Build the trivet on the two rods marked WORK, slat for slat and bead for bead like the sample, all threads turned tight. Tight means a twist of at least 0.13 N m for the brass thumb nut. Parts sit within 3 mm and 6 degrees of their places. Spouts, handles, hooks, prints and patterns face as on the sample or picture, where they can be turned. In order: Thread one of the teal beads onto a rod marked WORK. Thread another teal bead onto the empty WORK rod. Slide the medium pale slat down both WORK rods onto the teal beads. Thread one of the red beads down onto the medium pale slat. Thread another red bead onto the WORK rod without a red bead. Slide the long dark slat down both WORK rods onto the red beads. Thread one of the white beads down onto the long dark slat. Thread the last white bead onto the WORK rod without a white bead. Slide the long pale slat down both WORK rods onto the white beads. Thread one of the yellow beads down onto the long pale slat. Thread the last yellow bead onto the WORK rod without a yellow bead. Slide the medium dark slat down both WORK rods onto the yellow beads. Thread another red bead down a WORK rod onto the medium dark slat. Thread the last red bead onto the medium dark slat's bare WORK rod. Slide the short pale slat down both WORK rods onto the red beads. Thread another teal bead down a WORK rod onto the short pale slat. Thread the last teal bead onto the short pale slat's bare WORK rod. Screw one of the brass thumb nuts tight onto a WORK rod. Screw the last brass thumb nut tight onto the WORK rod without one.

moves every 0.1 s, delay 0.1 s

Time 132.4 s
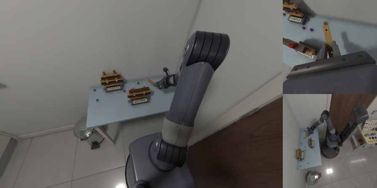C551 R527646394447571546565499576018e545536321 E486553

R487478494500481500500
R486479494500481500500
R485479493500480500500
R485479492500480501500
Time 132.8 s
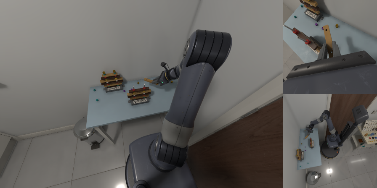C551 R521637392436571529540499591018e543534319 E486553

R483479490500481501500
R481479488500481500500
R479480485500481500500
R477481483500481501500
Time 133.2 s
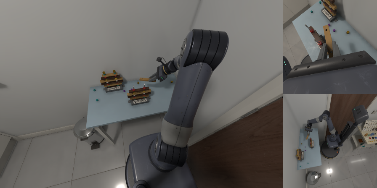C551 R514628387431572509511499599018e541533318 E486553

R473483479500481501500
R472488477500483501500
R479499481500488501500
R488508488500493500500
